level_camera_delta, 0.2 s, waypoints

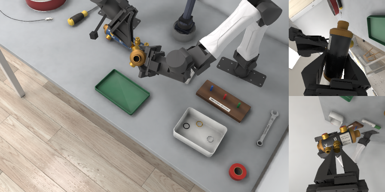R -33 832 719, 70 42 -58, 31 55 77, 17. L 5 856 691, -86 15 49, -23 75 -63, 52. Camera 1836, 2 85 52, 100 -2 0

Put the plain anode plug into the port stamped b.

R500500500502502498490 L500500500500500500490
